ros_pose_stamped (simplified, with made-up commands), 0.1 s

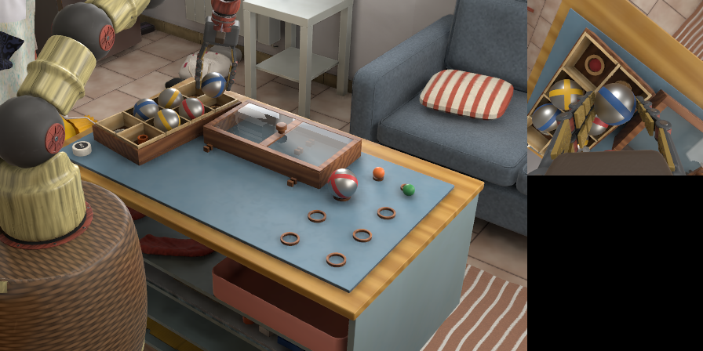R 808 211 117, -10 14 -99, 59 -79 -17, 69. Base. Camera -671 -1022 1045, 68 49 -54, 58 -81 0
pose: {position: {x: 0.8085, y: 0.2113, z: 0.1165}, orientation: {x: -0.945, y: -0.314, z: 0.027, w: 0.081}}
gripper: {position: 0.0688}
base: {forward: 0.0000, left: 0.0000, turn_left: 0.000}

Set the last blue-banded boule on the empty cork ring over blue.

pose: {position: {x: 0.8086, y: 0.2110, z: 0.1188}, orientation: {x: -0.945, y: -0.314, z: 0.027, w: 0.081}}
gripper: {position: 0.0589}
